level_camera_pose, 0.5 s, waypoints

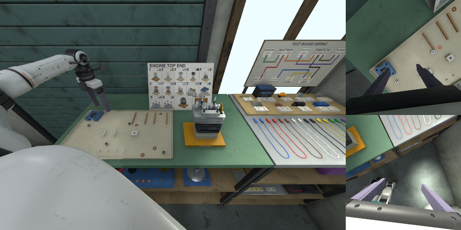R 438 207 25, 0 100 0, 83 0 -56, 128. L -400 401 517, 0 100 -1, 87 -1 -50, 92. Base. Head 34 42. Camera 506, 0 67 74, 100 0 0
R609552256500600500583500444128 L400600379500600499587499450092 B500500500 E500500

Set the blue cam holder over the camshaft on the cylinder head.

L377610384500600500600500491092
